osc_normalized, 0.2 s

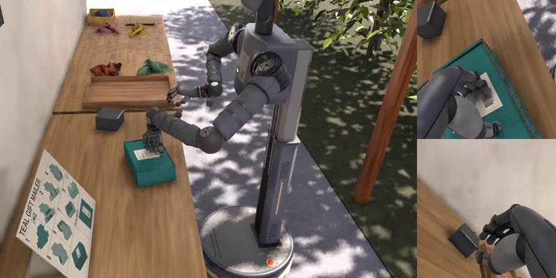R 385 -231 186, 63 -24 -74, 77 2 64, 16, tips 15 31 124, 21 63 125, 4 63 125, -13 63 121, -28 65 109. L 471 47 96, -13 20 -97, -23 95 22, 47, tips 15 -14 125, 21 -77 125, 4 -76 124, -13 -80 121, -27 -82 109. Base. Camera 563 1479 1062, -18 -83 -53, -98 18 5

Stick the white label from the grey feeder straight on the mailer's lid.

[0.000, 0.000, 0.000, 0.000, 0.000, 0.000, 0.23, -0.001, -0.082, 0.000, 0.000, 0.084, -0.005, 0.000, 0.076, -0.001, 0.000, 0.068, 0.000, 0.003, 0.075, 0.000, -0.004, -0.003, 0.076, 0.000, 0.000, 0.000, -0.47, 0.000, 0.069, 0.000, -0.004, -0.086, -0.007, 0.002, -0.075, 0.002, 0.003, -0.074, -0.004, 0.000, -0.063, -0.005, 0.000, 0.000, 0.000]
